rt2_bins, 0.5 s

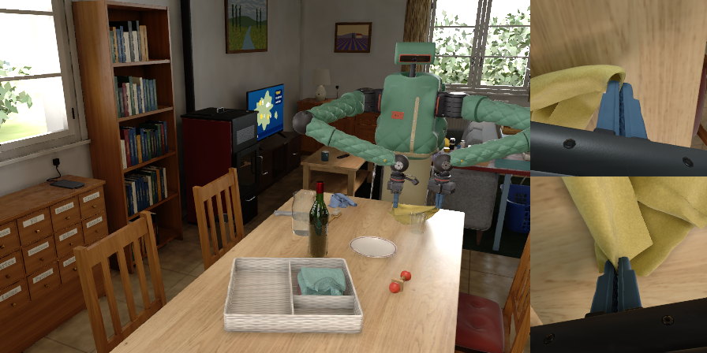R 572 46 43, 0 0 -100, 100 5 0, 2. L 560 240 65, 0 0 -100, 35 94 0, 2. Base. Camera 2655 321 811, -87 -40 -30, -42 91 0

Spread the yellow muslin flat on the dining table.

0 118 113 168 128 128 128 249 125 127 143 128 128 128 255 128 128 128
